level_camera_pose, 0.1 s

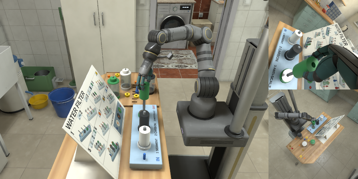R 47 478 765, 1 100 1, -59 1 -81, 35, tips 13 16 104, 20 63 105, 5 64 105. Base. Camera 684, 0 55 84, 100 0 0
R512619441501600501441501419035t500500500i500500500m500500500 B500500500

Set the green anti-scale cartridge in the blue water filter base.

R512621441501600501441501419020t501517496i499492498m500492498
